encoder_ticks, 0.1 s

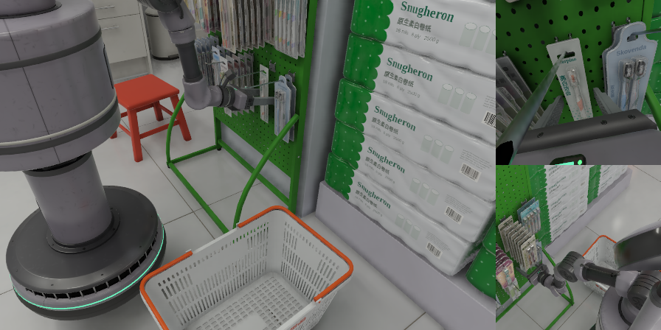R joints -7 112 60 28 -78 21, 668 51 484, 96 2 -26, 1 -100 -1, 69. Torso joints 20. Camera -5 -866 1023, 44 67 -59, 83 -55 0
1970,3318,2727,2370,1161,2292,69,20

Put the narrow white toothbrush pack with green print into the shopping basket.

1970,3318,2727,2370,1161,2292,43,20
